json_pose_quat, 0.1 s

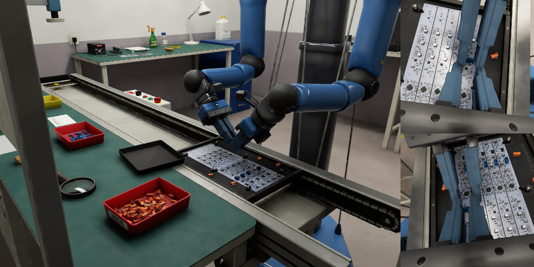R 390 -66 840, 13 75 -64, 98 -18 0, 11. L 395 -37 830, -12 -63 -76, -98 17 1, 20. Base. Camera 1154 443 1215, -72 -59 -37, -64 77 0
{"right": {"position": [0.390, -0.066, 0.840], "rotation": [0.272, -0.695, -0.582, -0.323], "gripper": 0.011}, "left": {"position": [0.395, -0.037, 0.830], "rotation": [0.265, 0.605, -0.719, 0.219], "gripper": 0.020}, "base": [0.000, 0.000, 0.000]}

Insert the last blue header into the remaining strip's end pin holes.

{"right": {"gripper": 0.000}, "left": {"position": [0.394, -0.041, 0.828], "rotation": [0.266, 0.601, -0.721, 0.217]}}
